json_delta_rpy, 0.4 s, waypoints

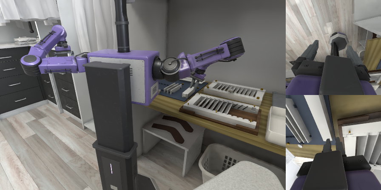R 491 -319 97, 6 25 -97, -27 -93 -26, 19. L 147 536 290, 0 0 -100, 77 -64 0, 94. Base. Camera -672 -415 528, 84 37 -40, 39 -92 -2

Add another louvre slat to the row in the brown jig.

{"right": {"position": {"x": 94.5, "y": 166.0, "z": -0.7}, "rotation": {"roll": -11.9, "pitch": 2.8, "yaw": -1.1}}, "left": {"position": {"x": -0.1, "y": -0.2, "z": 0.1}, "rotation": {"roll": -0.1, "pitch": 0.0, "yaw": 0.0}}, "base": {"forward": 0.1, "left": 0.0, "turn_left": 0.0}}
